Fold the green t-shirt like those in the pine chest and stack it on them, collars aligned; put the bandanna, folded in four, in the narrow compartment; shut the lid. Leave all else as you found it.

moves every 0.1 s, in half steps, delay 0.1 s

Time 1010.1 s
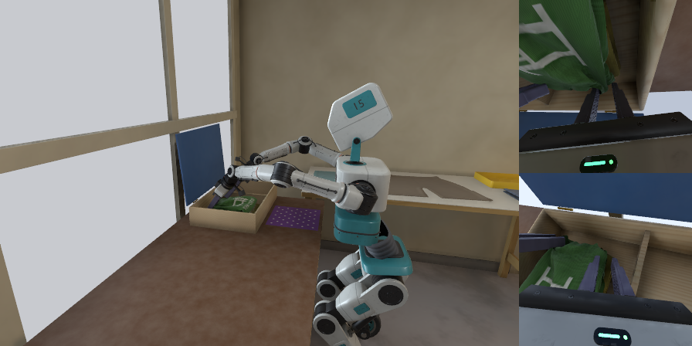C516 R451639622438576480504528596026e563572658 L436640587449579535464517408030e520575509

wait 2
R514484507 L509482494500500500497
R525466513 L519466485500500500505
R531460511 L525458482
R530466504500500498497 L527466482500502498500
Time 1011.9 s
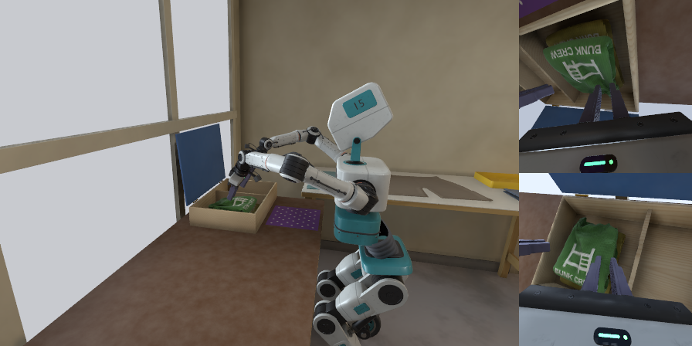C516 R473623617451584477509531595020e574559664 L462622575468584544462531413020e527562485

R492518475501500494507 L505516521494500493507
R484536455501502487514 L507534541491498490514
R484542456503502485500 L505544540491498488500
R491538469503502487500 L506540525491498490500
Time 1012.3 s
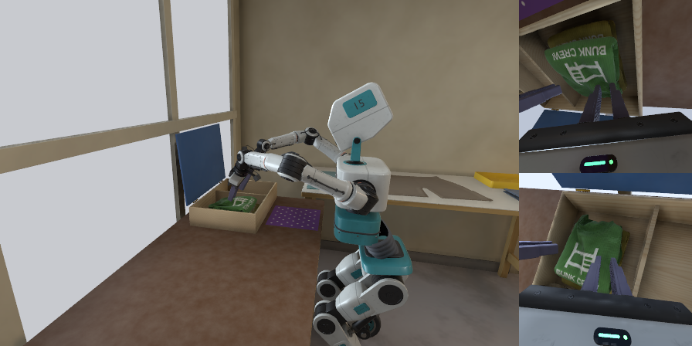C516 R471627612456587478511530595026e569560659 L463626580471587540464529411020e525563491

R496540484502502491500e478512474 L505538513495498495500
R499544496e490510490 L501542504
R500542500 L500544500
R500540500 L500542498500500500500
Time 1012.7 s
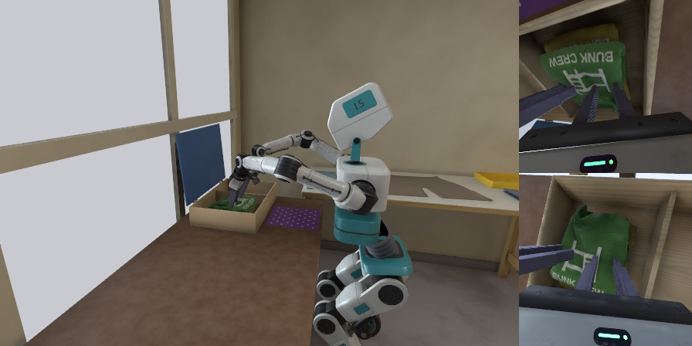C516 R470636608462590480514527595034e564563653 L464635583476590537467528410034e523566498

R500532502 L500532500
R500524502 L500522500
R500520502 L500518500
hold
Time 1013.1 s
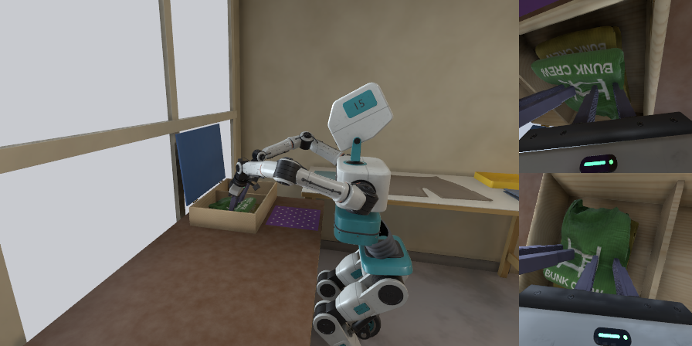C516 R470641608460590480514528595034e563565654 L464641583475589537466528410033e522569497

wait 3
R500514500 L500512500
R500494500 L500492500
R502472500 L502468500
R502458500 L502456500e510476500
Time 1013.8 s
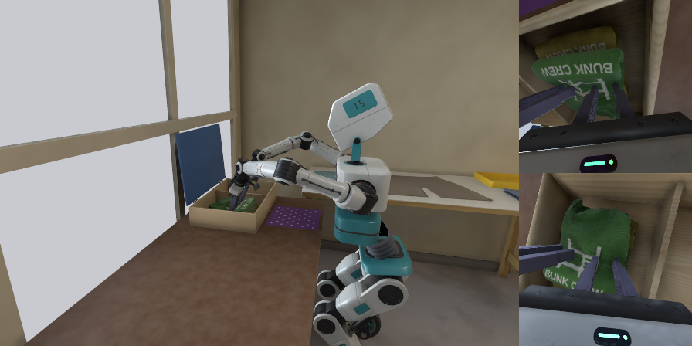C516 R470640608461590480514527595034e563565653 L464640583475590536466527410034e522568497

R504454499 L504456499
R514466497 L514468497
R525476494 L525474492
R541480489 L542480488
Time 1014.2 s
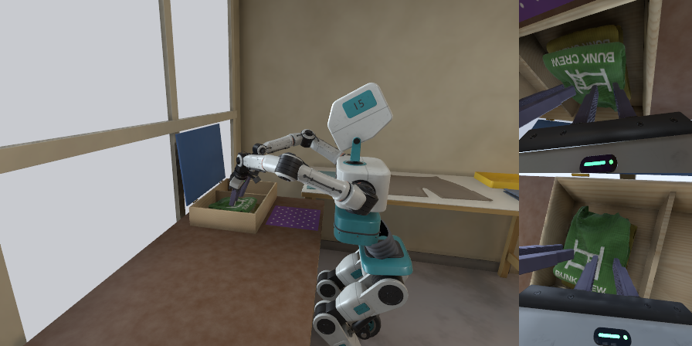C516 R472632608461590480514527595034e565561654 L465632583475590536467527410034e524564497

R550488487 L550488487
R535496492 L533494491
hold
hold
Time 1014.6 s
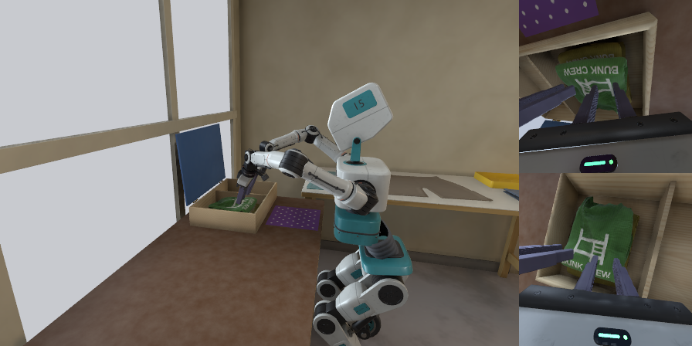C516 R481629605461590480514527595034e571556657 L474628581475590537466528410034e527559491

L500502502
hold
hold
hold
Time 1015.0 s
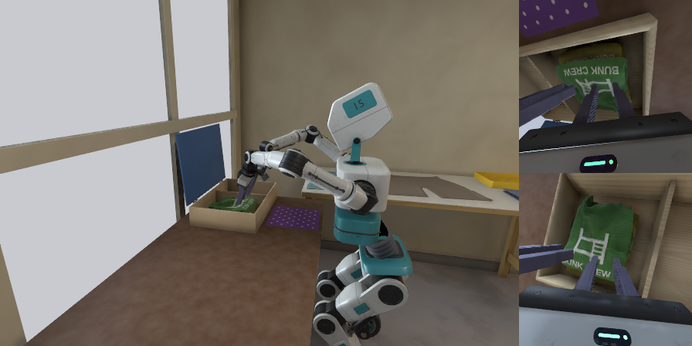C516 R480629605461590480514527595034e570556657 L474629581475590537467528410034e527559491

hold
R516510496 L518512496
R529522491 L531524493
R525526494 L523526495
R512528497 L510526498
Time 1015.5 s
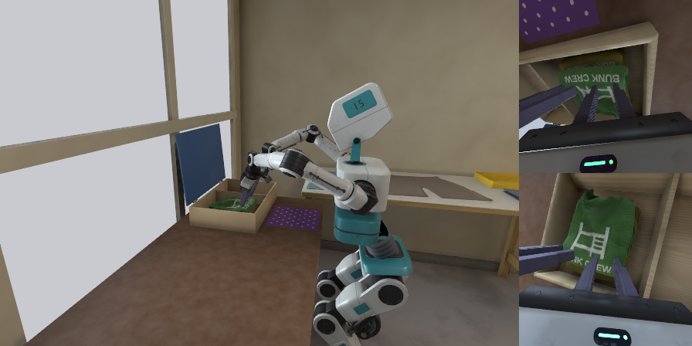C516 R485633604461590480514527595034e572555658 L478633580475590537466527410034e528559489

R504528499 L504528499
R502526500e497502497 L503526497
R502526500 L504526499
R502524500 L502526500
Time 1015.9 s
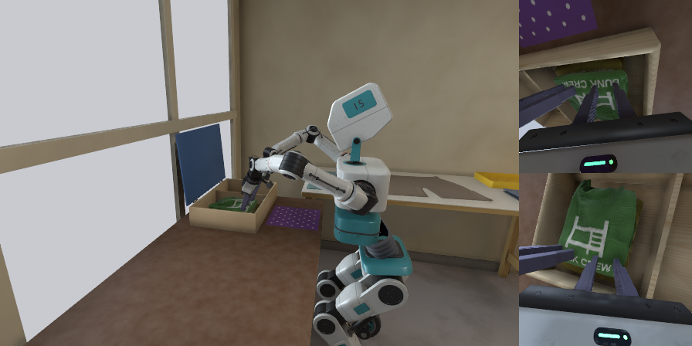C516 R485638604461590480514527595034e572556658 L479638580475590537466527410034e527560489

R502518500 L500516500
hold
hold
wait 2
R502480500 L502480500
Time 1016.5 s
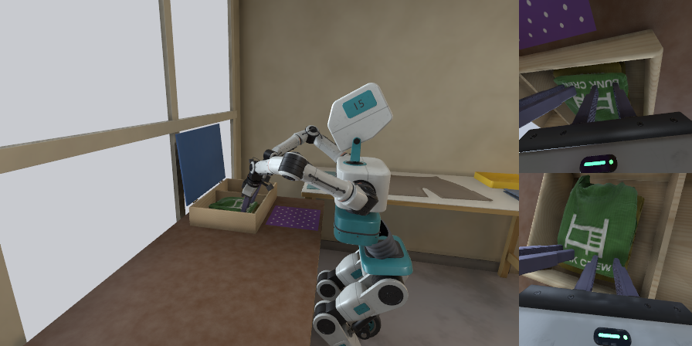C516 R486640604461590480514527595034e571557658 L479640580475590537466528410034e527561489

R504458499 L504458499
R508450498 L506450499
R510456500 L511456495500500498500
R517464502501500494500 L517462486494498493500
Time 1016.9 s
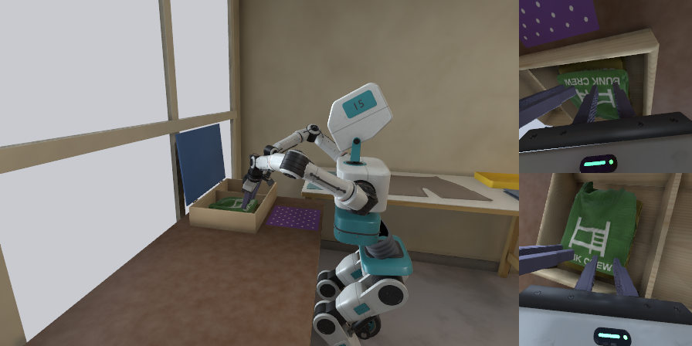C516 R487633604461590480514527595034e573554658 L480633579475590537466527410034e528559488

R522468507501502487497 L527468473491498488500e513480495
R527474510503502485500 L538476467490498484500
R529484512503502485500 L547484465488498484500
R530494507503502487500 L553494474489500488500
